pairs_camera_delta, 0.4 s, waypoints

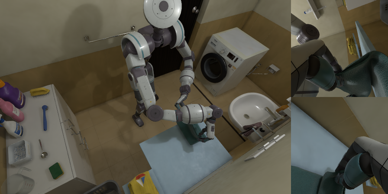R 438 324 1192, -46 54 70, 13 82 -55, 0, tips 18 45 153, 26 64 154, 6 64 156. L 339 146 1320, 31 88 -37, 88 -11 46, 0, tips 19 -44 154, 28 -63 155, 6 -62 155. Base. Camera 2055, 6 -57 -82

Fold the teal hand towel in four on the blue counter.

R: position x=+29 y=-2 z=+23 rotation rx=-6.0 ry=-8.9 rz=+4.1 grip=+1 thumb thumb_x=+7 thumb_y=+27 thumb_z=-10 index index_x=+3 index_y=-16 index_z=-7 middle middle_x=+1 middle_y=-13 middle_z=-7 | L: position x=+27 y=-1 z=+24 rotation rx=-4.6 ry=-16.1 rz=+5.0 thumb thumb_x=+6 thumb_y=-31 thumb_z=-12 index index_x=+0 index_y=+21 index_z=-9 middle middle_x=+1 middle_y=+11 middle_z=-6 | base forward=+0 left=+0 turn_left=+0.0
